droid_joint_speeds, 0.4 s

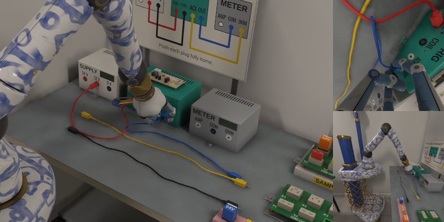R joints 25 40 19 115 43 -7 -57, 604 -70 45, 53 0 -85, 85 -1 53, 28, tips 0 27 107, 17 9 146, -17 9 146. Torso joints 529. Base. Camera -469 -754 863, 72 45 -53, 55 -83 6

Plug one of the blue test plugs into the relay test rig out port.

[0.00, 0.00, 0.00, 0.00, 0.00, 0.00, 0.00, 1.00, 0.000, 0.000, 0.000, -0.049, -0.024, -0.017, 0.046, -0.024, -0.016, 0.000, 0.000, 0.000, 0.000]
